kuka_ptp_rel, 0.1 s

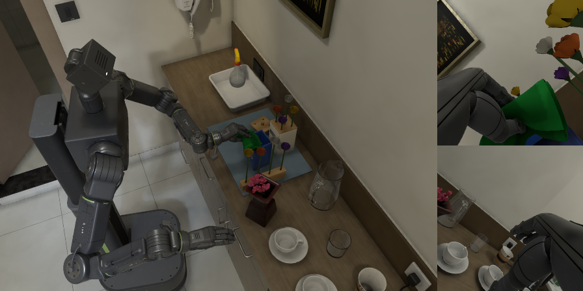R joints -33 38 54 133 71 -53 -9, 389 -429 294, 53 5 -85, 84 8 53, 81, tips 13 -10 103, 18 89 104, 3 90 105, -11 90 102, -24 88 86. L joints 40 24 -73 102 -50 -75 90, 585 50 209, 84 8 -53, -53 -5 -85, 12, tips 12 -19 104, 18 -44 106, 2 -44 109, -12 -42 104, -23 -40 92. Torso joints 748. Base. Camera 347 -972 1394, 7 64 -76, 99 -16 -4

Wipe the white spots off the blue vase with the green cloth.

R: PTP_REL {A1 0.00, A2 -0.02, A3 -0.05, A4 -0.02, A5 -0.02, A6 0.03, A7 -0.03}
L: PTP_REL {A1 -1.99, A2 -0.67, A3 1.16, A4 -1.10, A5 -1.98, A6 1.16, A7 0.45}
L: GRIP(0.0)
